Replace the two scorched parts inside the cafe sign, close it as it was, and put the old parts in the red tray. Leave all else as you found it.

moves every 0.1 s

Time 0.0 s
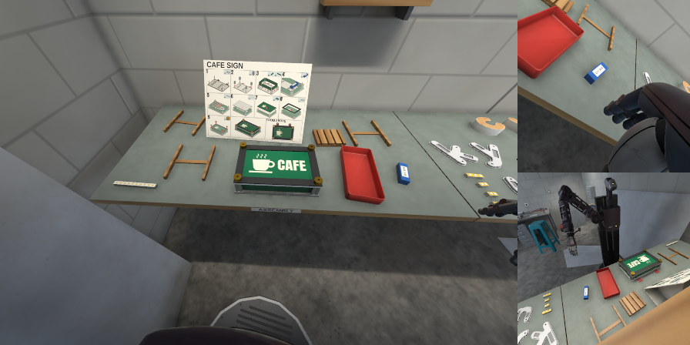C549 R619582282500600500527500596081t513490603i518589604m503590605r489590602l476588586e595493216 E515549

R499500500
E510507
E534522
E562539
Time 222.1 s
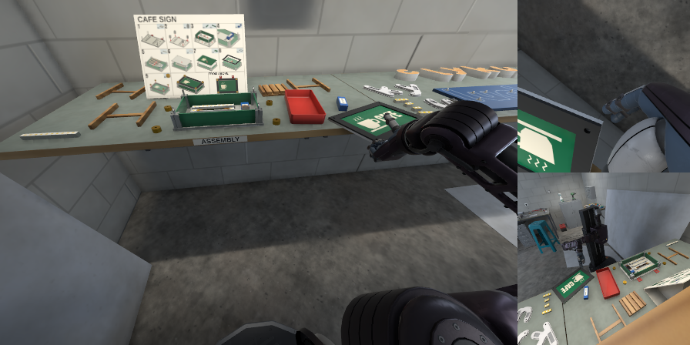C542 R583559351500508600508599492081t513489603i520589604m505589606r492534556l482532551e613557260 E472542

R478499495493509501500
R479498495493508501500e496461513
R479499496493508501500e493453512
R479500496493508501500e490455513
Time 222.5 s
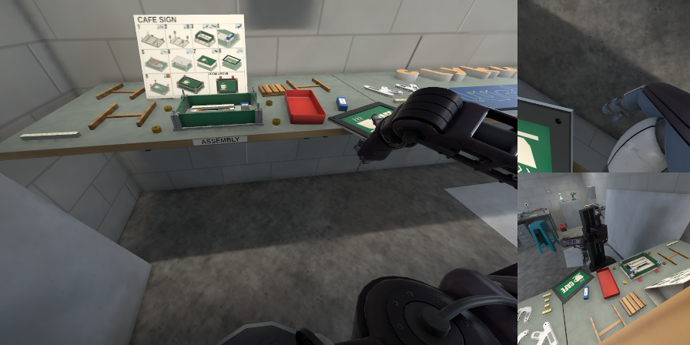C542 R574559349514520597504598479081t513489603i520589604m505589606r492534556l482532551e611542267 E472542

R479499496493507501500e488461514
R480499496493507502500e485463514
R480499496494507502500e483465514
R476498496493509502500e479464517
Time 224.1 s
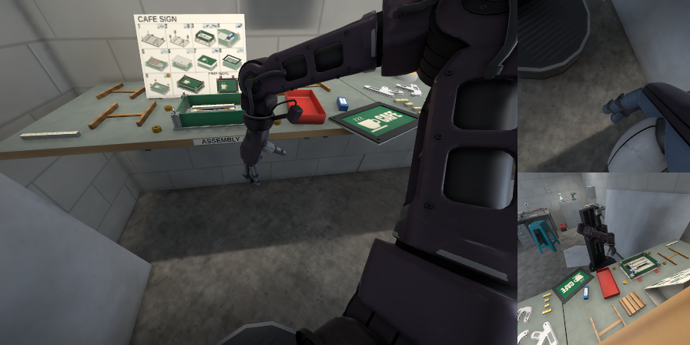C542 R508573333546585525428552454081t513489603i520589604m505589606r492534556l482532551e558502304 E472542

R461541492494517514500e498534528
R461541492495516515500
R462541491496516515500
R463541491497516515500
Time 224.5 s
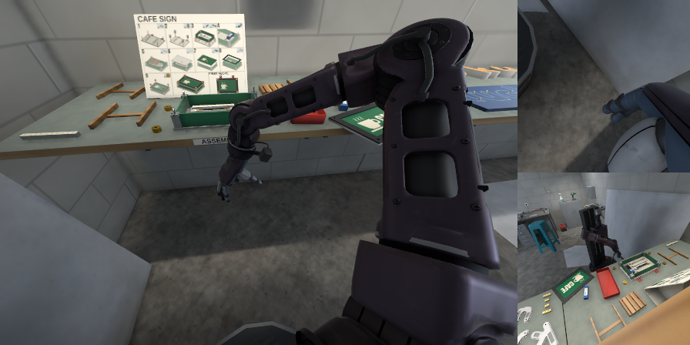C542 R491591329532594508410533471081t513489603i520589604m505589606r492534556l482532551e554513313 E472542

R464539492498515514500
R471531494499512512500
R480522496500509509500
R490512498501505506500
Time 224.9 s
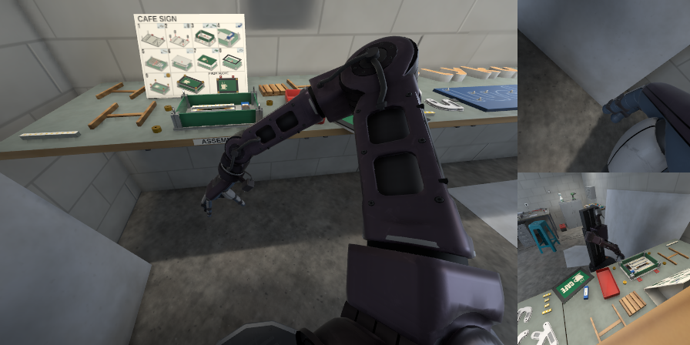C542 R479603326518598502403519485081t513489603i520589604m505589606r492534556l482532551e546517318 E472542

hold
hold
hold
hold
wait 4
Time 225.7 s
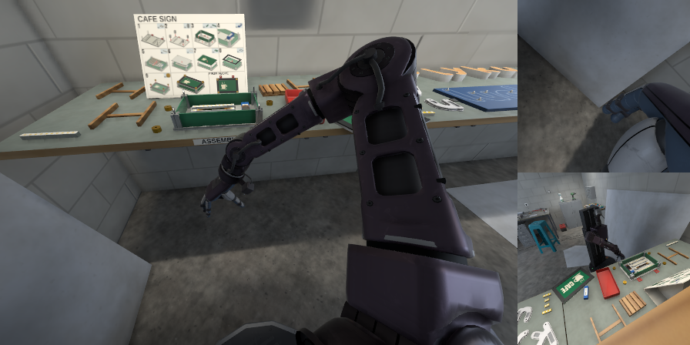C542 R479604326517599503403517486081t513489603i520589604m505589606r492534556l482532551e546518318 E472542

R500497499
R500493499e503497502
R500488499e503491502
R500483500e501484501
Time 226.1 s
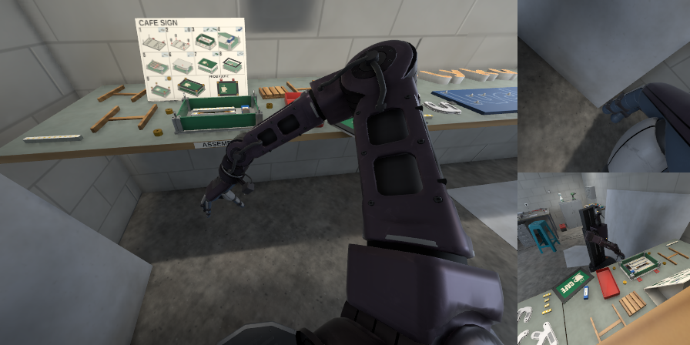C542 R479604326517599503402517486081t513489603i520589604m505589606r492534556l482532551e547519318 E472542

R500479499e500480500
R500475499e501477499
R499473499e502477499
R499476499e501478500
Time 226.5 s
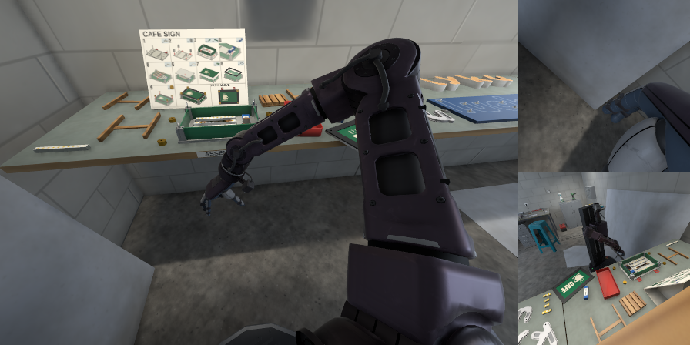C542 R479602326517599503403517486081t513489603i520589604m505589606r492534556l482532551e547519318 E472542

R500477499e500478500
R500478499e500478500
R500477499e500478500
R499477499e500478500
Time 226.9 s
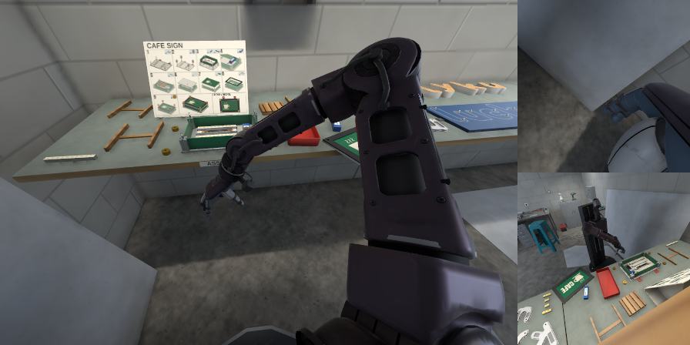C542 R479602326517599503403517486081t513489603i520589604m505589606r492534556l482532551e547519318 E472542

R499477499e500479500
R500479499e500480500
R500480499e500480500
R500481499e500481501
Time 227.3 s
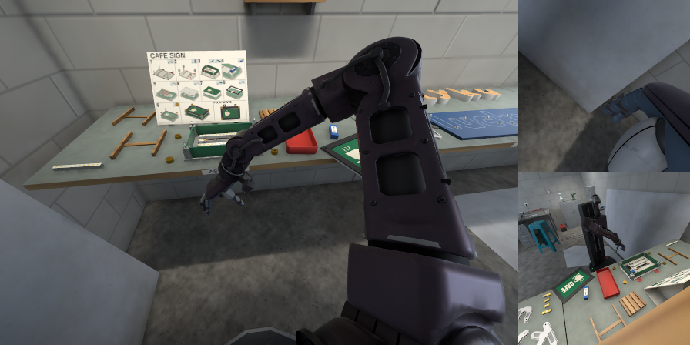C542 R479602326517599503403517486081t513489603i520589604m505589606r492534556l482532551e547518318 E472542

R499479499e500479501
R499478499e500478500
R499477499e500478500
R500477499e501479500
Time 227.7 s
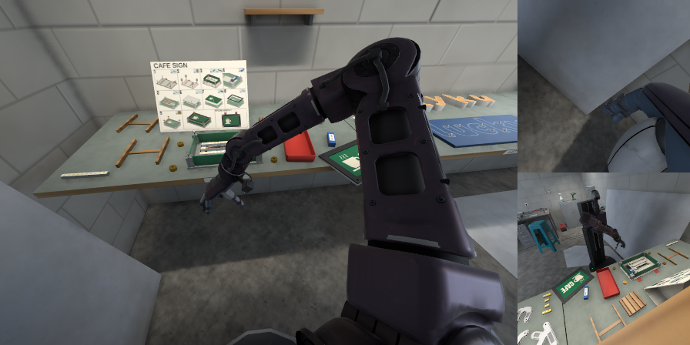C542 R479602326517599503403517486081t513489603i520589604m505589606r492534556l482532551e547518318 E472542

R500478499e501479500
R500479499e500480500
R499479499e500480500
R499479499e500480500
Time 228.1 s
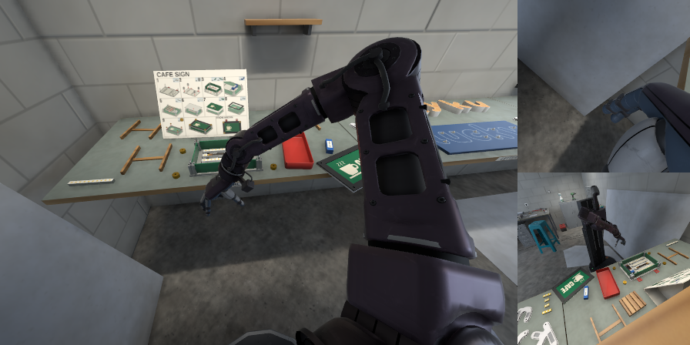C542 R479602326517599503403517486081t513489603i520589604m505589606r492534556l482532551e547518318 E472542

R500480499e500480500
R500480499e500480500
R500480499e500480500
R499481499e500481501
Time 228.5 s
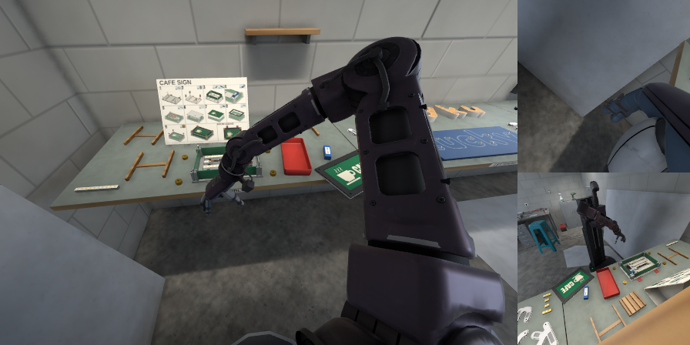C542 R479602326517599503403517486081t513489603i520589604m505589606r492534556l482532551e547519318 E472542

R499485499e498483502
R499490499e499488502
Re500495501
hold
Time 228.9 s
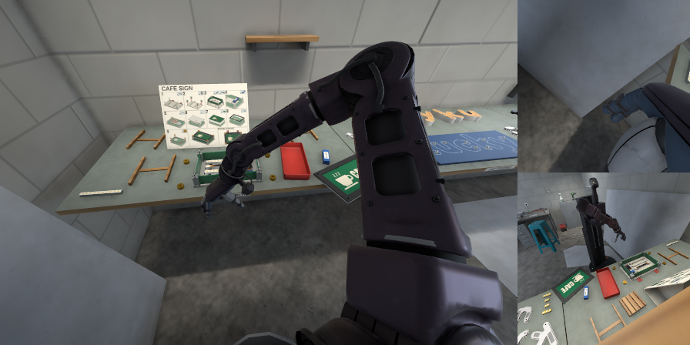C542 R479604326517599503402517486081t513489603i520589604m505589606r492534556l482532551e546519318 E472542

hold
hold
hold
R500499499 B503495500
B509485499
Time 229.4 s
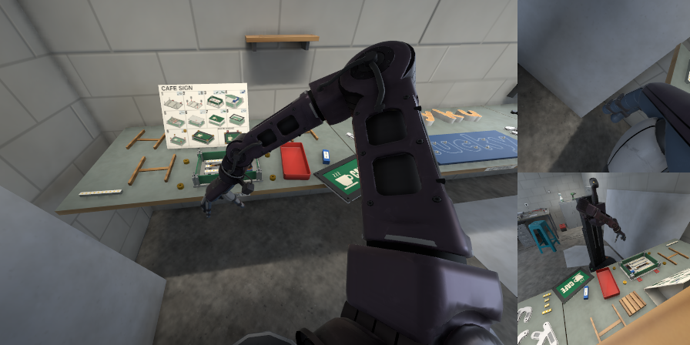C542 R479604326517599503403517486081t513489603i520589604m505589606r492534556l482532551e547519319 E472542

B517473498
R502501503499500500500 B523462497
B527454496
B529450496
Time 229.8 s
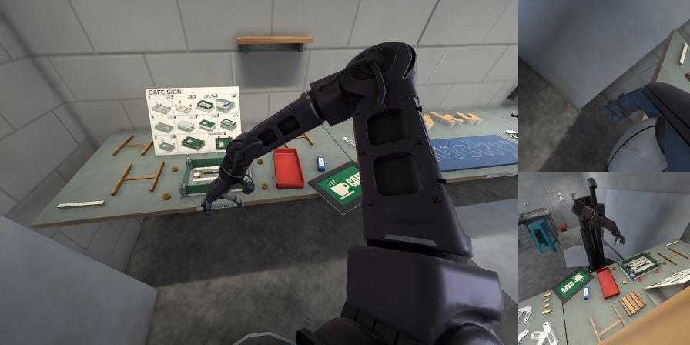C542 R479604326517598502403517486081t513489603i520589604m505589606r492534556l482532551e547519318 E472542

B530449496
B528453497
B524459497
B519469497
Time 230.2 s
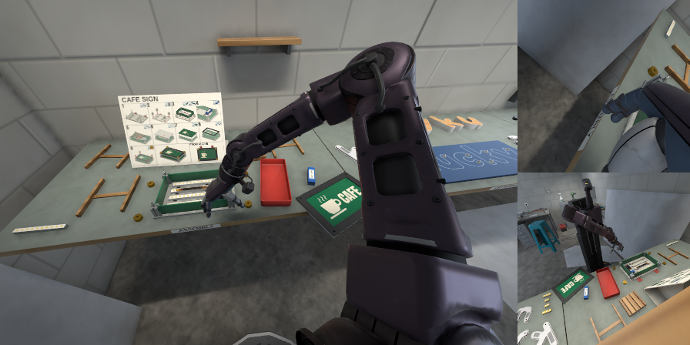C542 R479604326517599502403517486081t513489603i520589604m505589606r492534556l482532551e548519319 E472542

R498498496 B512480498
B505492500
hold
hold
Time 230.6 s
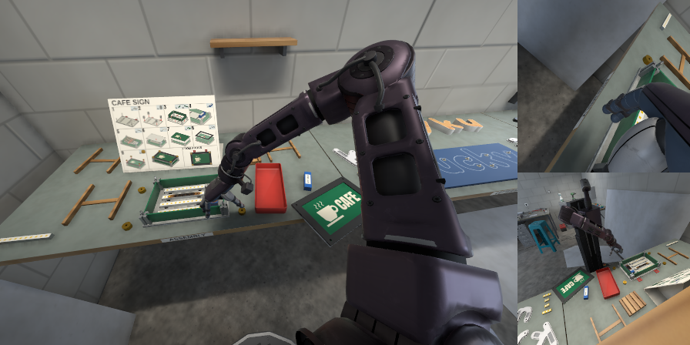C542 R478604325517599502403517486081t513489603i520589604m505589606r492534556l482532551e546518317 E472542

hold
hold
hold
hold
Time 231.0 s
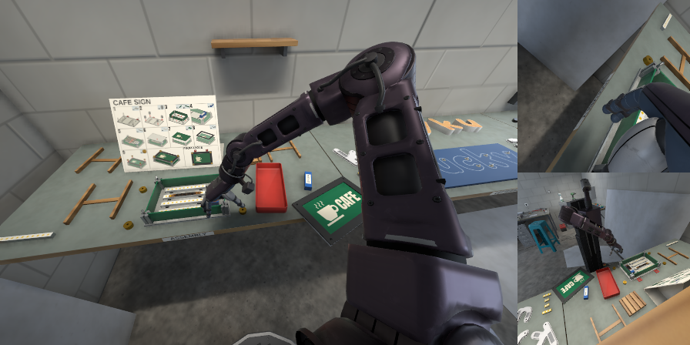C542 R479604326517599502403517486081t513489603i520589604m505589606r492534556l482532551e547519318 E472542

hold
hold
R500499500
R502496501500501501500
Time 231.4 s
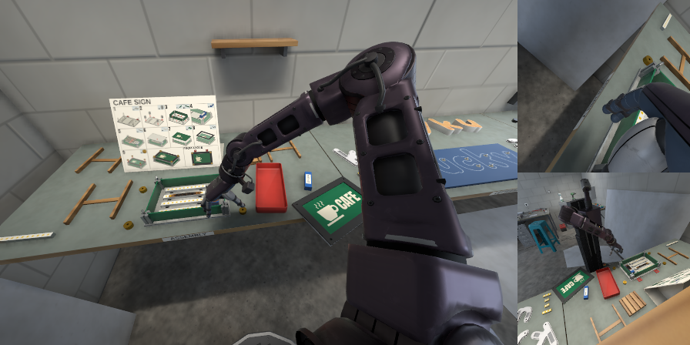C542 R479604326517599502403517486081t513489603i520589604m505589606r492534556l482532551e547519318 E472542

R504493503501502502500
R506489505501502504500e512494495
R507485507501503505500e515492493
R509481509502504507500e521491490
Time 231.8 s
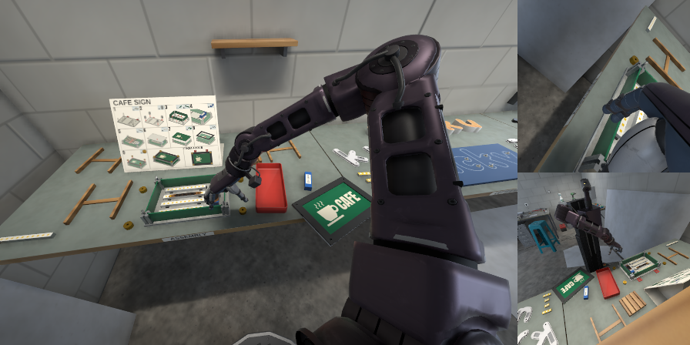C542 R482599329511599503401511490081t513489603i520589604m505589606r492534556l482532551e552517316 E472542

R511478511503505508500e525492488
R513475512503506510500e528492486
R514472512503507512500e531493484
R515469512504507513500e534495482
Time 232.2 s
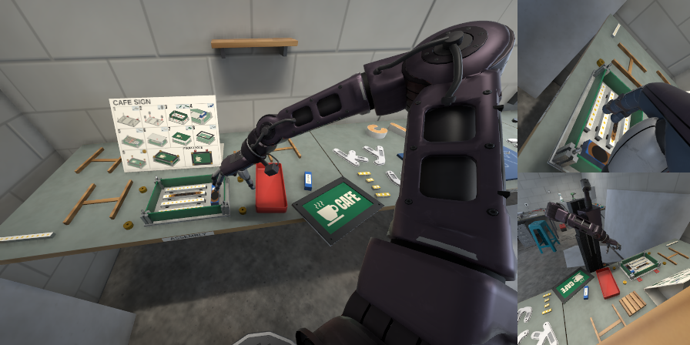C542 R486589334497600507400498498081t513489603i520589604m505589606r492534556l482532551e563513310 E472542

R516466512504508515500e536499480
R517465511504508517500e538503478
R518465511505509519500e539507477
R518464510506510520500e540513476
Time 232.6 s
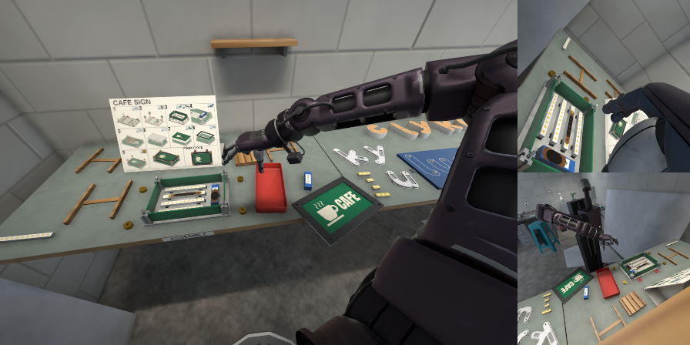C542 R494573341471594516406469511081t513489603i520589604m505589606r492534556l482532551e579514301 E472542

R518464508505510521500e539519476
R517467507504511522500e536524478
R516471507503511522500e532528481
R515475507501512521500e528532483
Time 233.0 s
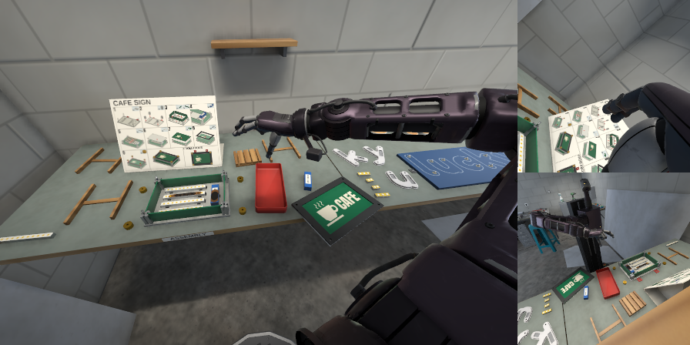C542 R501559344446579528423440522081t513489603i520589604m505589606r492534556l482532551e594524292 E472542

R514482506498512520500e523534486
R511488505495512519500
R507494505493511517500
R501499504490510515500
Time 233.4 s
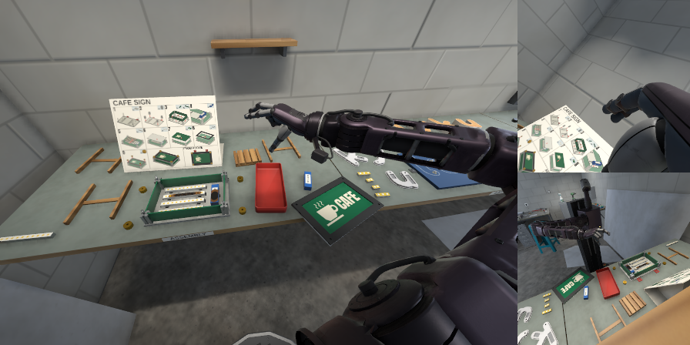C542 R505554347433567533444426537081t513489603i520589604m505589606r492534556l482532551e602538288 E472542

R495503502488508514500
R489506498487505512500e500531508
R483508495486503510500
R477509492486500506500
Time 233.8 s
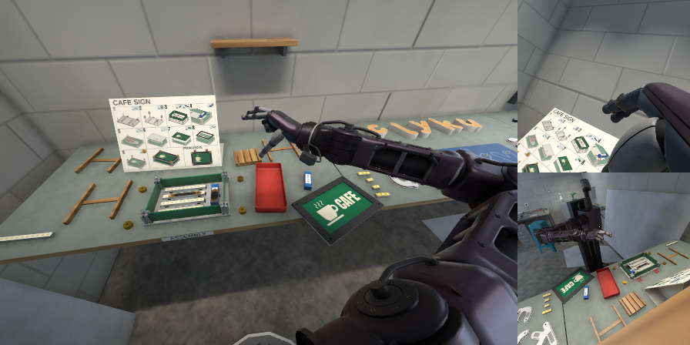C542 R500556346423559525463427557081t513489603i520589604m505589606r492534556l482532551e601551291 E472542

R473510490487498503500e487525519
R472511489489497499500e485511520
R473512490491497495500e485500520
R475513490493497492500e485497519
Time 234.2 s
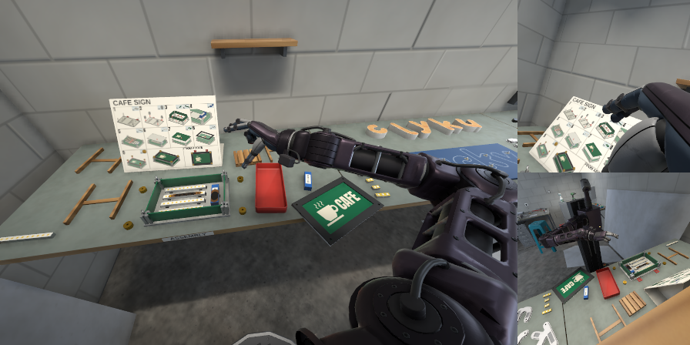C542 R489562341425564512458438566081t513489603i520589604m505589606r492534556l482532551e595558299 E472542

R478514490494496489500e485494518
R482515490496496486500e486493516
R485515490497495484500e486490515
R488514490498495484500e487487514
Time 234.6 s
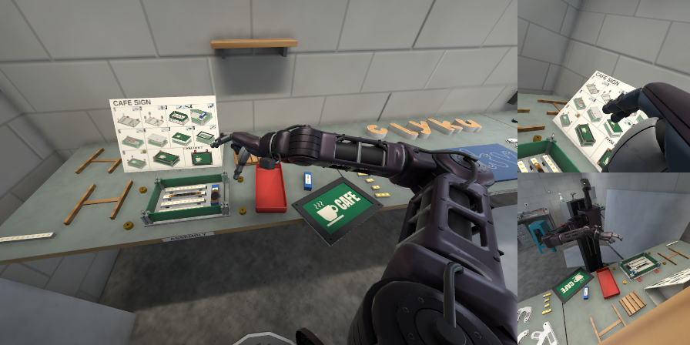C542 R482569337439579504442452566081t513489603i520589604m505589606r492534556l482532551e589556306 E472542

R491514490499495483500
R495513490500495482500
R499512490500495483500
R502510491501495483500
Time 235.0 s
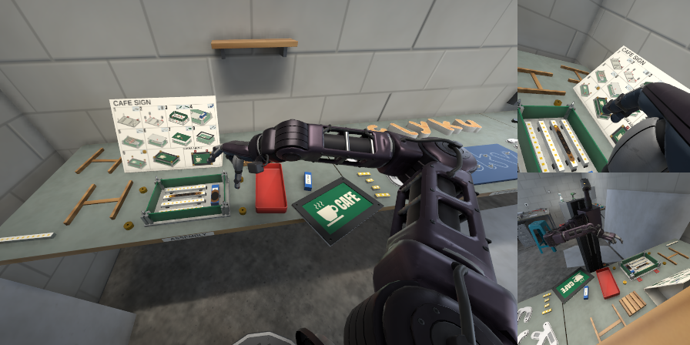C542 R481575333457590500429467562081t513489603i520589604m505589606r492534556l482532551e583552311 E472542

R504509492501495483500e493465502
R506507494501496484500e494460500
R509505495501497485500e496467498
R509504495501497486500e497479499
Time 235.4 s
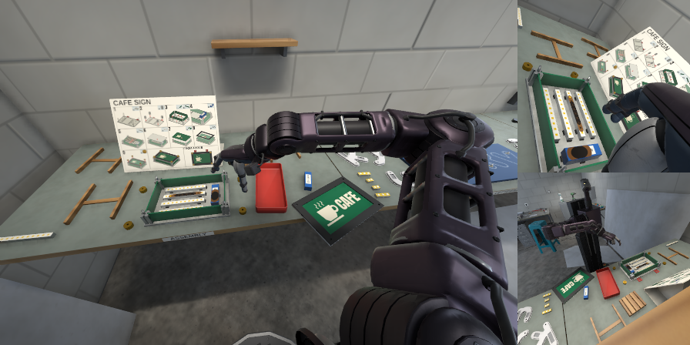C542 R485578331479598499420483557081t513489603i520589604m505589606r492534556l482532551e580539312 E472542

R509504496501497488500e496485499
R509502497501498489500e496488499
R508501498500499491500e498488498
R506501498500499493500e499490498
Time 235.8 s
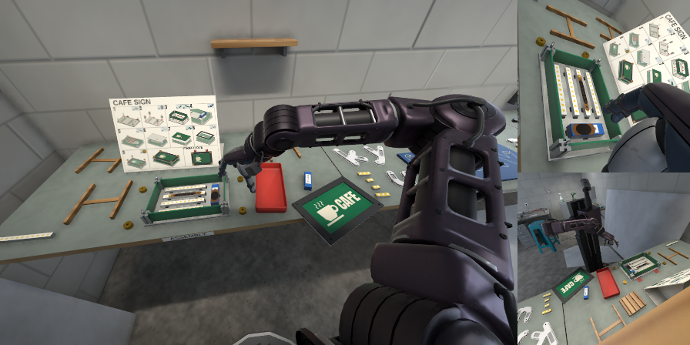C542 R489579330495600500416496555081t513489603i520589604m505589606r492534556l482532551e578533311 E472542

R504500498500499495500
R503500498500499496500
hold
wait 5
R499500498
